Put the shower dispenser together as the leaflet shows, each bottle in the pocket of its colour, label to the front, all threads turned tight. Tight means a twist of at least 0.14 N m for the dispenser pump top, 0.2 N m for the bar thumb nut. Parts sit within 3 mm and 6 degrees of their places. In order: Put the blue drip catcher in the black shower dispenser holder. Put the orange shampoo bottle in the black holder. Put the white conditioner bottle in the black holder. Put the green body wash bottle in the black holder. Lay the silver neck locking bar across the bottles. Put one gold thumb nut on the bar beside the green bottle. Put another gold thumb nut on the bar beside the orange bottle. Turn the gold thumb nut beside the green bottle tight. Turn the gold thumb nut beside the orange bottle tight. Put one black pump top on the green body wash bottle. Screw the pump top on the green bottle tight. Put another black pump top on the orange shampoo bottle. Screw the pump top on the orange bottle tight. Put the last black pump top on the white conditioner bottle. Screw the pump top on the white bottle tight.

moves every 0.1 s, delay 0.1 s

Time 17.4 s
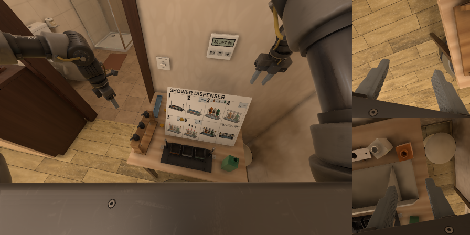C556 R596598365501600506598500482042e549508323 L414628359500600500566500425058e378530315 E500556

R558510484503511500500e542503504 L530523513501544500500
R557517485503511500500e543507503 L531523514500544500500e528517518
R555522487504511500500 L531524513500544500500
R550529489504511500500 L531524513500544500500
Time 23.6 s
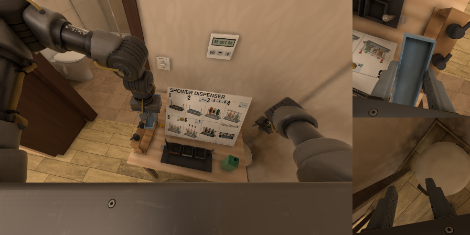C556 R644697358505596527564518425042e598592316 L469619326500600501401500511039e413523328 E500556

L532522456499511500500
L530524463499524500500
L529525469500535500500
L527528473500542499500e543523503
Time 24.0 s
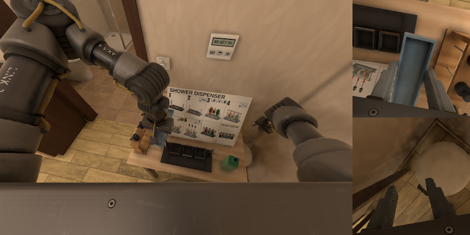C556 R644697358505596527564518425042e597592316 L481627309499600500405500532039e430529332 E500556

L526532476500544499500
L524536479500545500500
L523539482500544500500
L520540485500544499500e528541497
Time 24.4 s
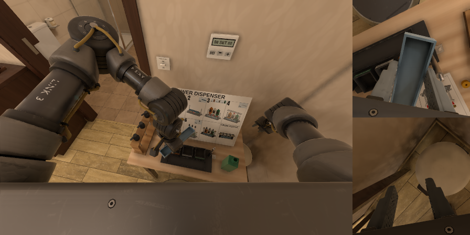C556 R644697358505596527564518425042e598592316 L491640301499600500439500580039e447540332 E500556

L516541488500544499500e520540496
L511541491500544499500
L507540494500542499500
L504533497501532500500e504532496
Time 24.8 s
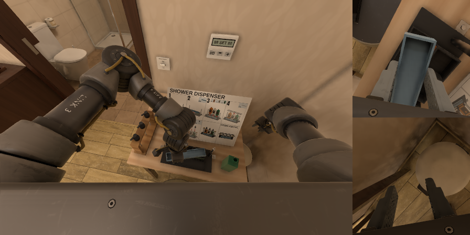C556 R644698358505596527564518425042e598592315 L497659296500600499501501600039e457559330 E500556

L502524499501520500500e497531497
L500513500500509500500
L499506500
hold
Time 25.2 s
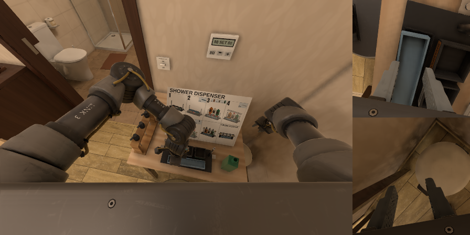C556 R644697358505596527564518425042e598592316 L498665296500600500519500598036e456567329 E500556

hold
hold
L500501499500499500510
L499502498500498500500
